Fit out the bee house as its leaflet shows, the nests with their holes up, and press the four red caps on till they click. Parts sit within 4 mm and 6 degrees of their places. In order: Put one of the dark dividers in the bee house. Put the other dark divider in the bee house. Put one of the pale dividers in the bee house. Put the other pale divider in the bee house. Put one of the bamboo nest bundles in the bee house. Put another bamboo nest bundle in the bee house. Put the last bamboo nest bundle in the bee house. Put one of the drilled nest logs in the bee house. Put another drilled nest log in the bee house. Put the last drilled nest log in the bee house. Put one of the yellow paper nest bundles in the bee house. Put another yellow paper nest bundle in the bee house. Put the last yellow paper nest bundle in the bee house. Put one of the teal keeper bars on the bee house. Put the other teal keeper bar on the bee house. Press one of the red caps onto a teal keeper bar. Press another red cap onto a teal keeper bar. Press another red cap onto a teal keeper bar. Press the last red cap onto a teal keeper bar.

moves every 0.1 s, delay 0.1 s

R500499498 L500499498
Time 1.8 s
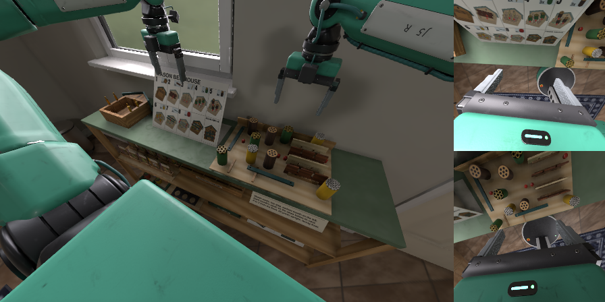C548 R550562347500600500585500448110e609521276 L449557390500600499585500448110e383510324 E532548

R500497498 L500496498
R501490499e499493501 L501490498e502491502
R501482499e499484501 L501482498e502482502
R500477498e499479501 L500476498e502477501
R500473497e498478501 L500473498e503476501
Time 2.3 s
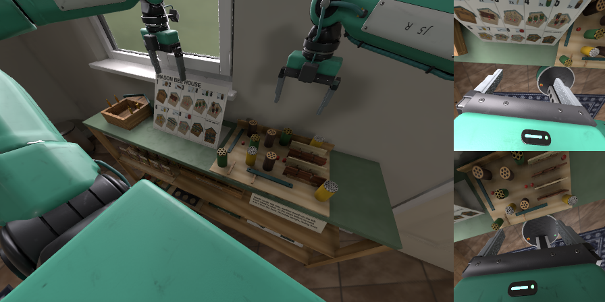C548 R550562347500600499585500448110e608522276 L449557389500600499585500448110e383511324 E532548

R500474498e498479501 L500474499e503477501
R500480499e498482502 L500479499e502480502
R501480499e499482502 L500480499e502480502
R501480499e499481501 L501480498e502480502
R500480498e499482501 L501480498e502480502
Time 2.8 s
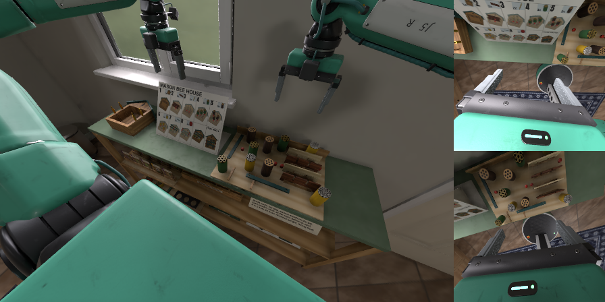C548 R550560347500600499585500448110e608522276 L449556390500600499585500448110e383510324 E532548

R500485497e500484502 L500484498e501482502
R500492498e500490502 L500491498e500488502
hold
hold
hold
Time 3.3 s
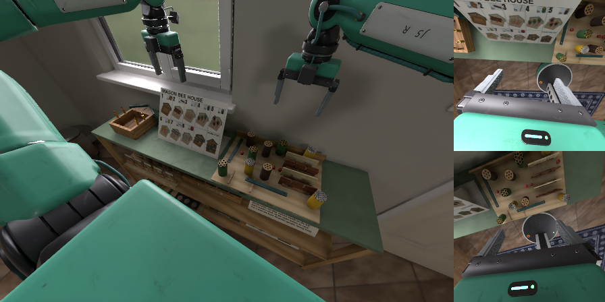C548 R550563347500600499585499448110e609521276 L449558389500600499585500448110e383510324 E532548

hold
hold
B501502501
B502508503
B503514505
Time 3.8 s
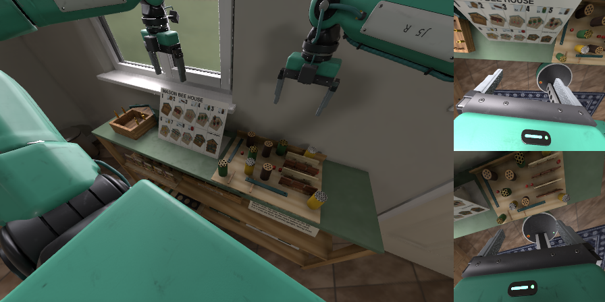C548 R549562347500600500585500448110e608521276 L449557390500600500585500448110e383510325 E532548

B504520507
B505527510
B506533512
B508538514
R500499499 B509543516
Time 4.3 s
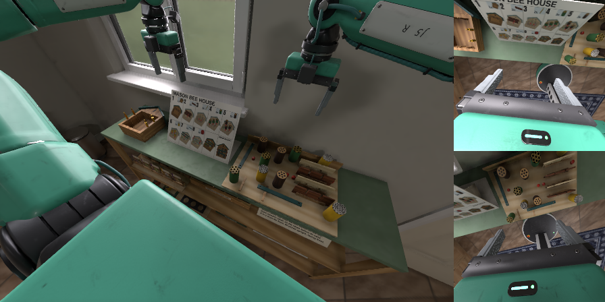C548 R549562347500600500585500448110e610521274 L448557390500600499585500448110e384510324 E532548

B509548518
B510552519
B511556520
B511560522
B512562523
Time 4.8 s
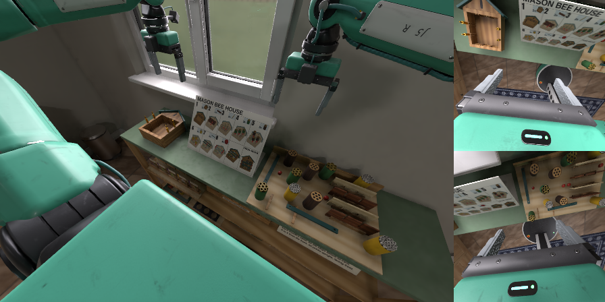C548 R549562347500600500585500448110e611521273 L448557390500600499585500448110e385510323 E532548

B512565524
B513567525
B513568525
B513567525
B512567524
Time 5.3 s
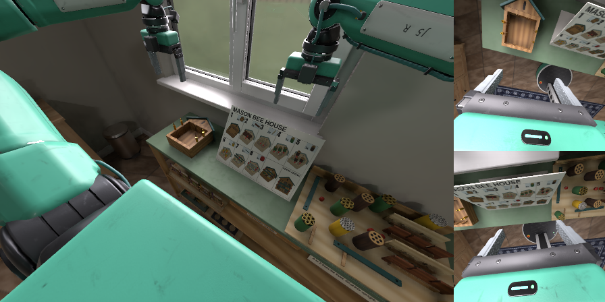C548 R549562347500600499585499448110e612521272 L448558389500600499585499448110e386510322 E532548

L501498497 B512566524
B513565524
B512563524
B511561522
B511557521
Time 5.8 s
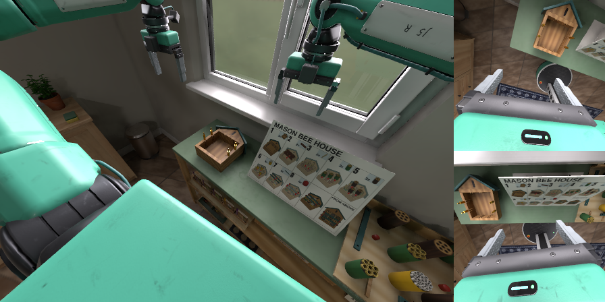C548 R550562347500600499585499448110e612521272 L449558389500600499585500448110e386510322 E532548

B511553520
B510549518
B509545516
B507539514
B506534513
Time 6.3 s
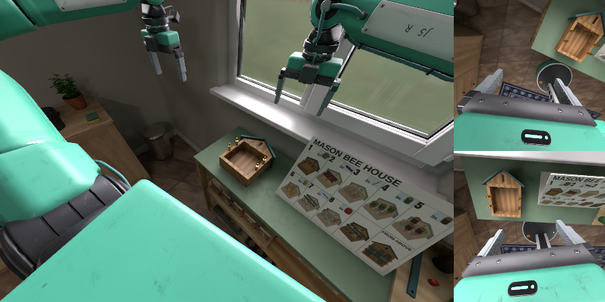C548 R550562347500600499585499448110e611521273 L449558389500600499585499448110e385510323 E532548

B506528511
B505522508
B503516506
B502510504
hold
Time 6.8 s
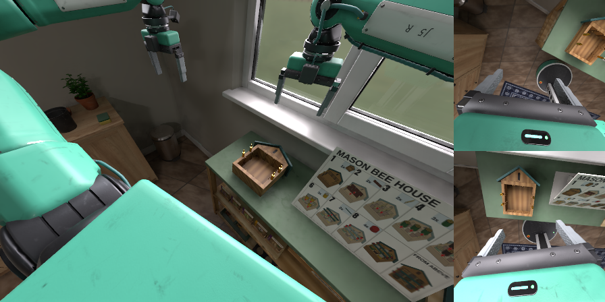C548 R550562347500600499585499448110e610521274 L449558389500600499585499448110e384510323 E532548

hold
hold
hold
hold
hold
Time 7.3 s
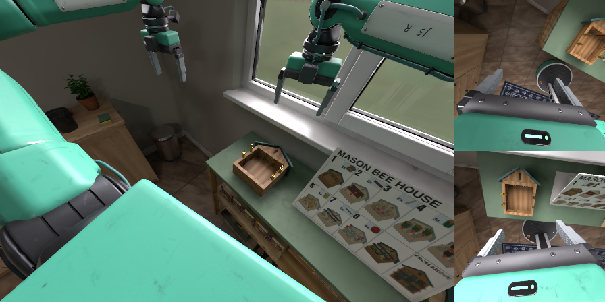C548 R550562347500600500585500448110e608521276 L449557389500600499585500448110e382510324 E532548

hold
hold
hold
hold
E497500
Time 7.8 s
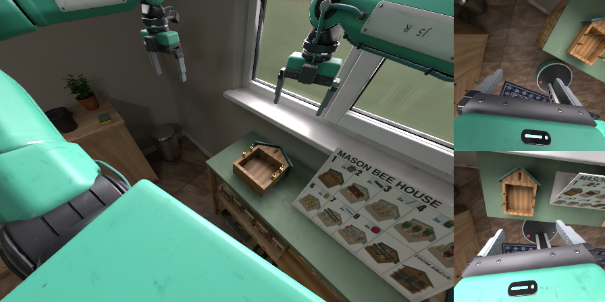C548 R550562347500600499585500448110e609521276 L449558389500600499585500448110e383510324 E532548

E481500
E453500
E420500
E389500
E369500
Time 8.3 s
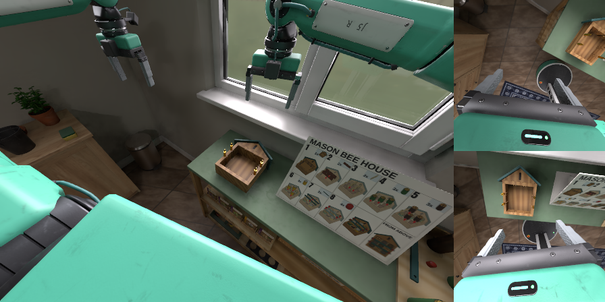C548 R522562356500600500595499468110e595521299 L414558374500600499595500468110e364510296 E519548

E361500
E367500
E386500
E415500
hold
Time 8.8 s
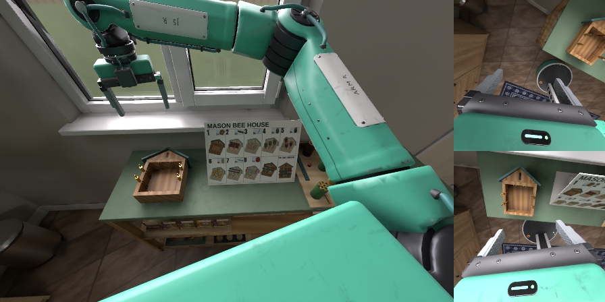C548 R435562341501600500593499537110e528521345 L341558285501600500593500537110e354510193 E478548

hold
hold
hold
hold
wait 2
R509502502500502500460
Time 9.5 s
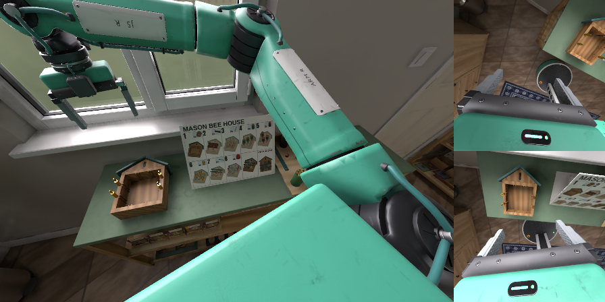C548 R423562332501600500588499548110e514521348 L336558266501600500588500548110e359510176 E472548

R519506505500504500460
R532511509500507500460
R543515512500509500460
R548517513500510500470
R550518514500511500500
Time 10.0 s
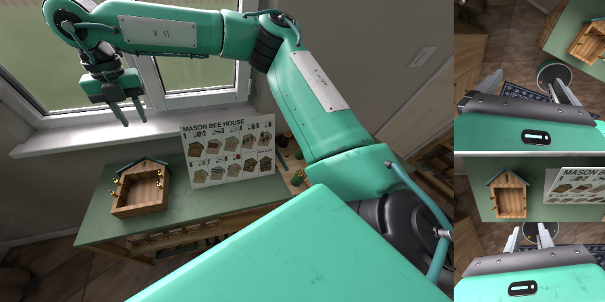C548 R438568337501600500593499537028e526524353 L336558266501600500588499548110e359510176 E472548

R550517514500511500500e548508511
R550516514500511500500e549506507
R550515514500511500500
R550515515499511500500
R551514515499512499500
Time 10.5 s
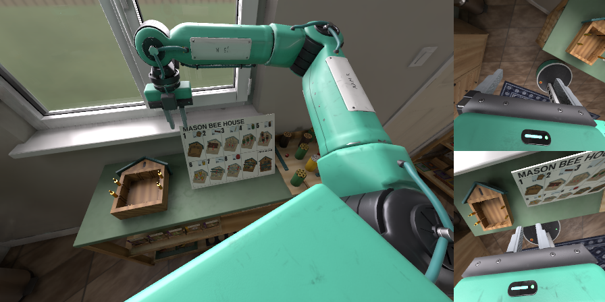C548 R465578345500600500599500517028e554529359 L335558266501600500588499548110e359510176 E472548

R551514515500512499500
R551513514500511500500e550511493
R551512514500511500500e550511490
R551510515500512499500e549511487
R552510515500512499500
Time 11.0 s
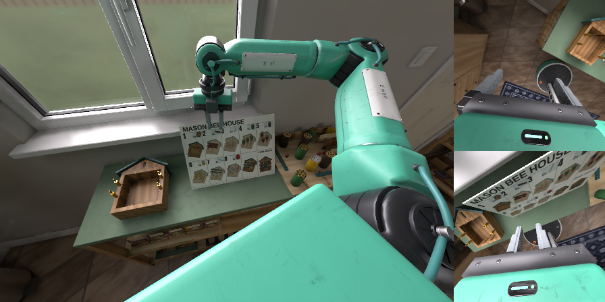C548 R492586353500600500600500494028e583536356 L335558266501600500588499548110e359510176 E472548

R552509515500511500500
R552508515500511500500
R552507514500512499500
R552506514500512499500e540510474
R552503515501512500500
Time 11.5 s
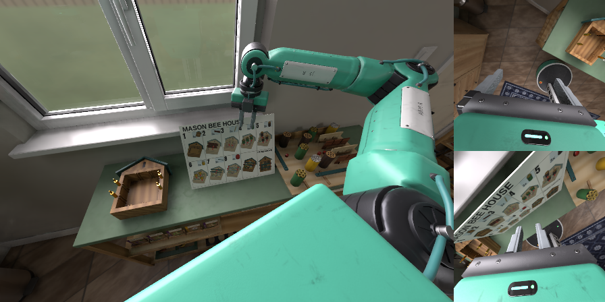C548 R520590362500600500596500472028e609544344 L335557266501600500588500548110e359510176 E472548

R552501515501512500500
R552501515500511499500
R551500515500511499500
R552500515500512500500
R552499515500512500500
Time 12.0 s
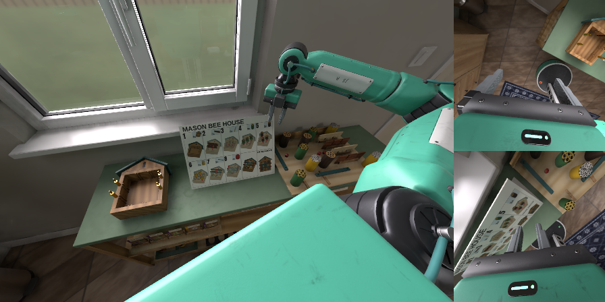C548 R549592371500600500587500451028e628551328 L335558266501600500588500548110e358510176 E472548

R552500515500512500500
R551501514500512499500
R551501514501512499500
R551502515501511499500
R551503514500511499500
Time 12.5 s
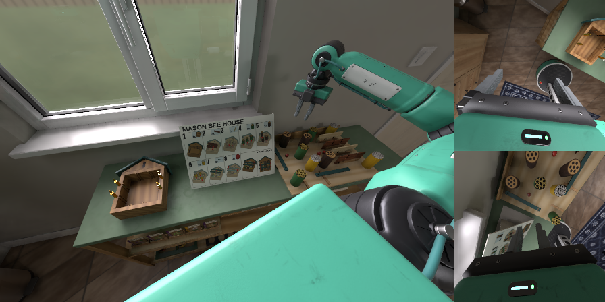C548 R577592379500600500574500432028e639557313 L335558266501600500588500548110e358510176 E472548

R552505514500512500500
R551506515501512500500e505507488
R550507514500512499500e503506491
R549509514500511499500e502505493
R550511514501511500500
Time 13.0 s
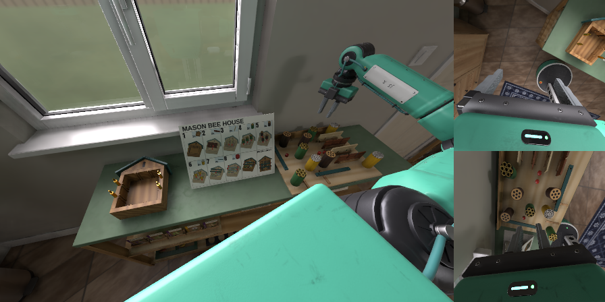C548 R606596388500600499557499418028e643560305 L335557266500600500588500548110e358510176 E472548

R549514514501511500500
R548517514500511499500
R546521514500511499500
R544524513501510499500
R541528512501509499500
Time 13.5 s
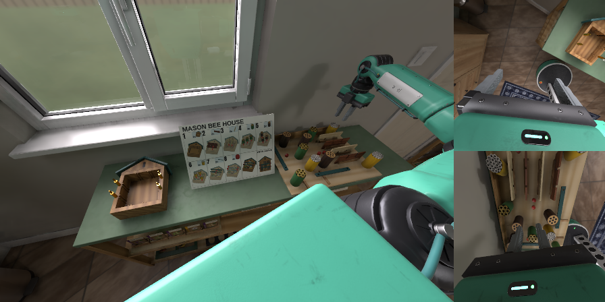C548 R633606396499600499538499407028e643561304 L335557266501600500588500548110e358510176 E472548

R537533511501509499500
R532538510501508500500
R527543508501506500500
R518546506501504499500
R511545504501503499500
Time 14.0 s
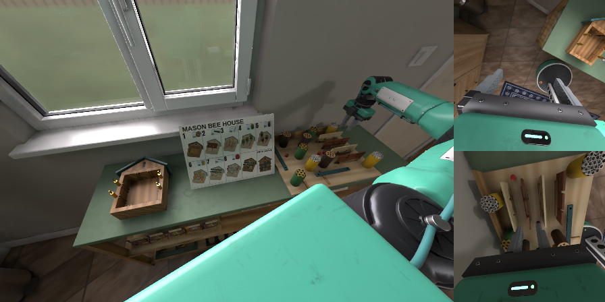C548 R651628401500600499524500403028e641559309 L335557266500600500588500548110e358510176 E472548

R506534502
R503521501
R501510500
R499502499
hold
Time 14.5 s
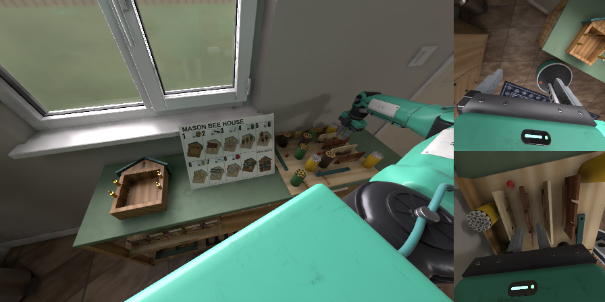C548 R654642403500600500522500402028e638560314 L335557266500600500588500548110e358510176 E472548

hold
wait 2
R499498498
R499497498
hold
hold
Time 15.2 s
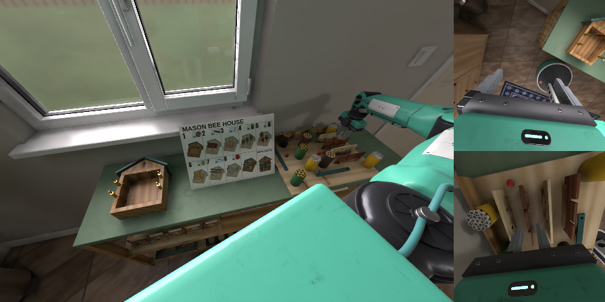C548 R654641402500600500522500403028e638560314 L335557266500600500588500548110e358510176 E472548

hold
R499504499
R498511500
R498517500
R498520500
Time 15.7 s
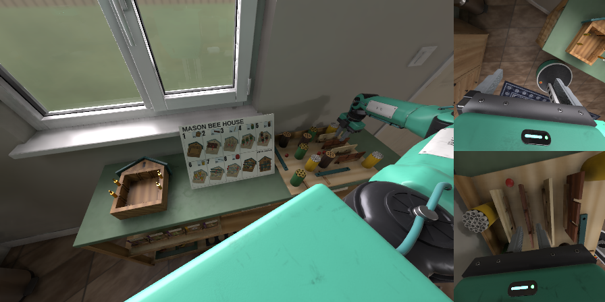C548 R653645403500600500522500403028e637560315 L335557266500600500588500548110e358510176 E472548

R499519499
R500515499
R500509499
R500504498
R499501499
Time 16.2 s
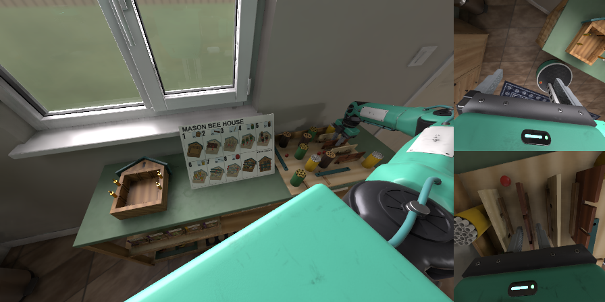C548 R653654403500600500522500403028e635561319 L335557266500600500588500548110e358510176 E472548

hold
R500499499
R500499498500500500472
hold
R500498499
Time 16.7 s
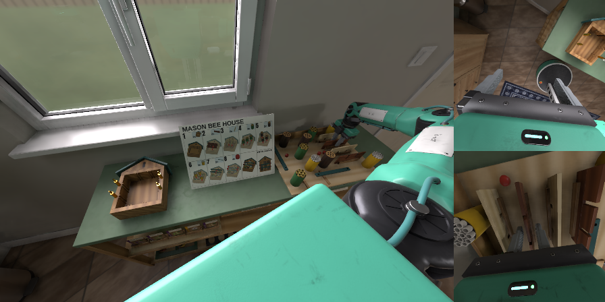C548 R653654403500600500522500403015e635561319 L335557266500600500588500548110e358510176 E472548

hold
R500497499
R499490499
R499480498
R499465498
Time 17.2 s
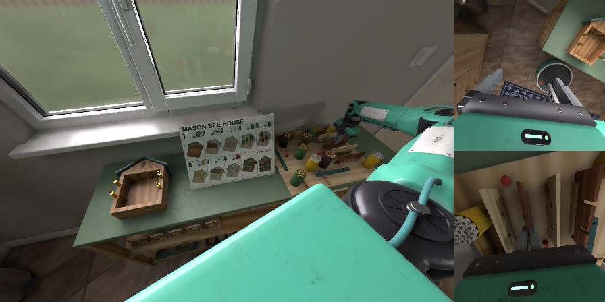C548 R653652403500600500522500403005e635561318 L335557266500600500588500548110e358510176 E472548

R498453498
R494446497
R489446496
R481449494e506504488 Le500499502
R474453492
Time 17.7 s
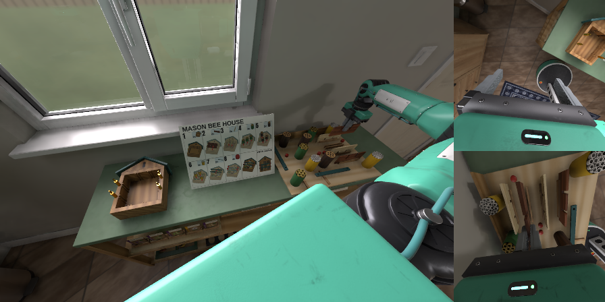C548 R649626402500600501522500403005e640559310 L335557266500600500588500548110e358510176 E472548

R465454490
R460462488
R455471487
R451478486499501500500
R448485485
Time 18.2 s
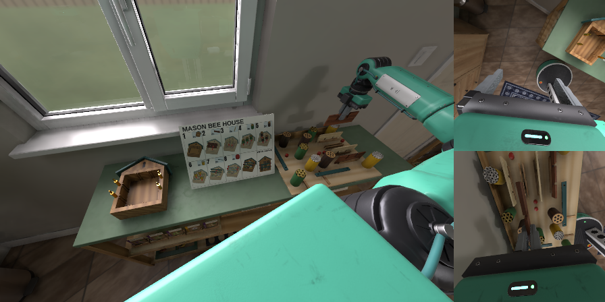C548 R629606396501600501522501402005e643561304 L335557266500600500588500548110e358510176 E472548

R447490484
R445494484e496500506
R446497485500499500500e495500509
R446498485e494497512
R445500484
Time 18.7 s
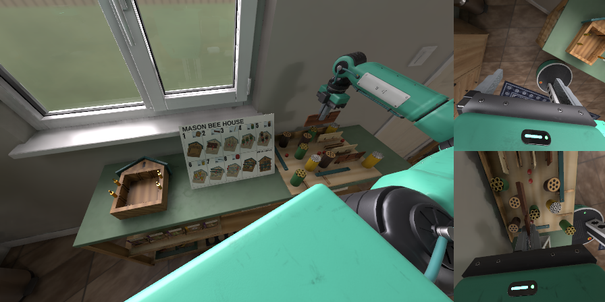C548 R600602389502600501522500402005e642561306 L335557266500600500588500548110e358510176 E472548

R446500484
R446500484
R446500484
R446499484500500500500
R446499484
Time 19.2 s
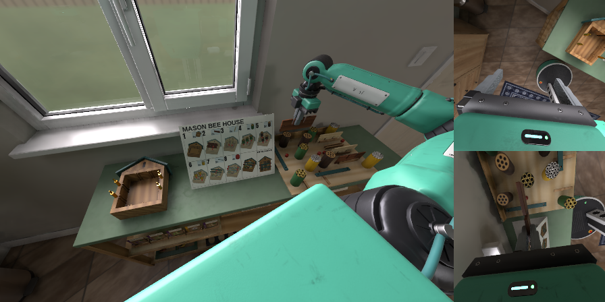C548 R570602380502600501522500402005e638557315 L335557266501600500588500548110e358510176 E472548

R447500485
R448499485e476487529
R448499485500500500500e472483531
R448498485e468485532
R448499484
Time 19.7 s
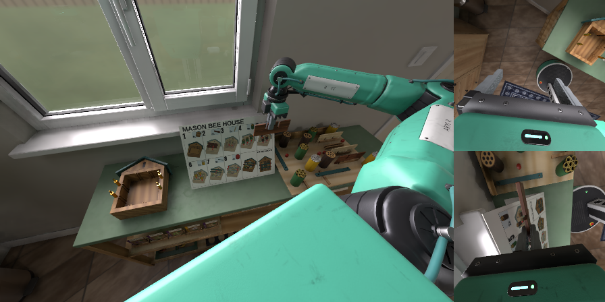C548 R541602372503600501522500402005e626551331 L335557266500600500588500548110e358510176 E472548

R447499484
R448499485500500500500
R448499485
R448500485e455488526
R448500485
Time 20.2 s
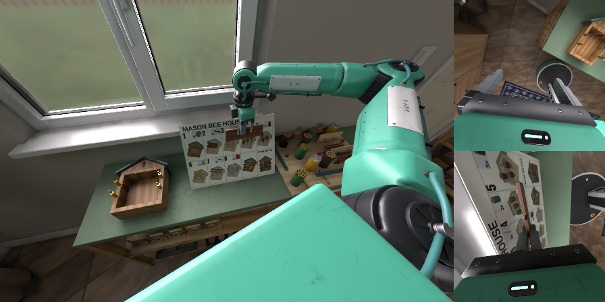C548 R512602364504600501522500402005e604545347 L335557266501600500588500548110e359510176 E472548

R448499485
R448499484500500500500
R449499485e446493515
R449500485e445492511
R449501485
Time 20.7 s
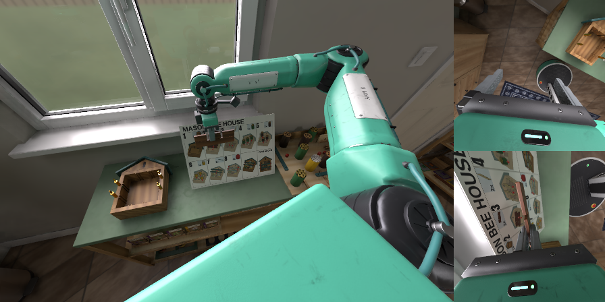C548 R482602356505600501522500402005e576540359 L335558266501600500588500548110e359510176 E472548

R450501485
R449501485
R449502485501500500500
R449503485
R449504486
